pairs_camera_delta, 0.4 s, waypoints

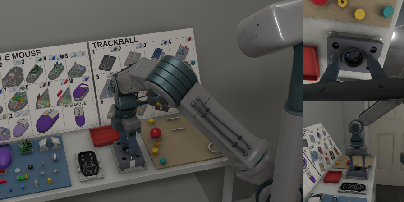R -75 139 1600, 2 84 54, 46 47 -75, 55. Camera 1857, -2 -84 -54

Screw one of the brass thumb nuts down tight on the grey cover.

position x=+25 y=-28 z=+2 rotation rx=-0.7 ry=-17.7 rz=-11.3 grip=-1
